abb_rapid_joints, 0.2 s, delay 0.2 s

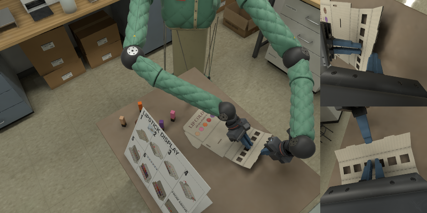R joints 79 2 -99 71 -113 34 22, 888 349 874, 37 60 -71, 85 -53 0, 10. L joints 62 39 -52 58 91 -103 -16, 922 407 880, -27 -44 -86, 45 73 -51, 0. Torso joints 698. Base. Camera 1461 97 1931, -58 -15 -80, -14 99 -8
T_ROB_R: MoveAbsJ [79.5,2.1,-99.1,70.9,-112.8,34.2,21.5], vmax, fine, tool0;
T_ROB_R: g_MoveTo 9.7;
T_ROB_L: MoveAbsJ [61.6,38.7,-52.0,58.1,90.5,-102.9,-16.3], vmax, fine, tool0;
T_ROB_L: g_MoveTo 0.0;
Set_torso [697.9];
Set_base [0.0,0.0,0.0];

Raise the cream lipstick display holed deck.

T_ROB_R: MoveAbsJ [78.7,1.6,-99.2,69.8,-113.3,33.4,21.3], vmax, fine, tool0;
T_ROB_R: g_MoveTo 0.0;
T_ROB_L: MoveAbsJ [60.3,40.5,-52.6,67.2,87.9,-100.8,-9.9], vmax, fine, tool0;
Set_base [0.1,0.0,0.0];
